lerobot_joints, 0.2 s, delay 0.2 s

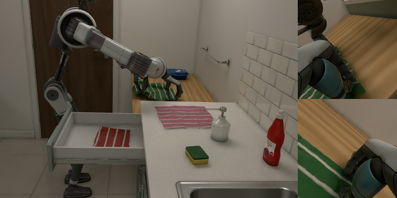R joints 84 45 -90 104 31 -64 77, 728 -151 835, 1 0 -100, 100 -4 1, 37, tips 21 29 153, 30 87 155, 6 87 154. L joints 73 30 -88 128 18 -81 70, 493 -95 877, 6 -3 -100, -89 44 -7, 0, tips 22 -50 151, 29 -68 154, 6 -68 153. Torso joints 508. Base. Camera 31 -2035 1503, 25 91 -33, 97 -25 5
{"right_j1.pos": 84.3, "right_j2.pos": 45.4, "right_j3.pos": -90.4, "right_j4.pos": 104.4, "right_j5.pos": 30.5, "right_j6.pos": -64.0, "right_j7.pos": 76.7, "right_grip.pos": 31, "right_thumb_x.pos": 21.4, "right_thumb_y.pos": 29.4, "right_thumb_z.pos": 152.9, "right_index_x.pos": 29.8, "right_index_y.pos": 86.6, "right_index_z.pos": 154.6, "right_middle_x.pos": 5.7, "right_middle_y.pos": 86.8, "right_middle_z.pos": 154.5, "left_j1.pos": 73.3, "left_j2.pos": 30.5, "left_j3.pos": -88.1, "left_j4.pos": 128.1, "left_j5.pos": 17.5, "left_j6.pos": -80.9, "left_j7.pos": 70.1, "left_grip.pos": 0, "left_thumb_x.pos": 21.6, "left_thumb_y.pos": -49.5, "left_thumb_z.pos": 151.3, "left_index_x.pos": 29.4, "left_index_y.pos": -67.9, "left_index_z.pos": 153.8, "left_middle_x.pos": 6.0, "left_middle_y.pos": -68.2, "left_middle_z.pos": 153.1, "t1.pos": 508.5, "forward.pos": 0.0, "left.pos": 0.0, "turn_left.pos": 0.0}

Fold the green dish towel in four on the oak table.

{"right_j1.pos": 84.0, "right_j2.pos": 45.0, "right_j3.pos": -91.5, "right_j4.pos": 103.6, "right_j5.pos": 29.5, "right_j6.pos": -63.4, "right_j7.pos": 78.1, "right_grip.pos": 31, "right_thumb_x.pos": 21.4, "right_thumb_y.pos": 29.4, "right_thumb_z.pos": 152.9, "right_index_x.pos": 29.7, "right_index_y.pos": 86.3, "right_index_z.pos": 154.6, "right_middle_x.pos": 5.7, "right_middle_y.pos": 86.3, "right_middle_z.pos": 154.4, "left_j1.pos": 73.3, "left_j2.pos": 30.5, "left_j3.pos": -88.1, "left_j4.pos": 128.1, "left_j5.pos": 17.5, "left_j6.pos": -80.9, "left_j7.pos": 70.1, "left_grip.pos": 0, "left_thumb_x.pos": 22.2, "left_thumb_y.pos": -54.8, "left_thumb_z.pos": 149.1, "left_index_x.pos": 29.2, "left_index_y.pos": -61.9, "left_index_z.pos": 151.7, "left_middle_x.pos": 6.0, "left_middle_y.pos": -68.8, "left_middle_z.pos": 152.6, "t1.pos": 508.5, "forward.pos": 0.0, "left.pos": 0.0, "turn_left.pos": 0.0}
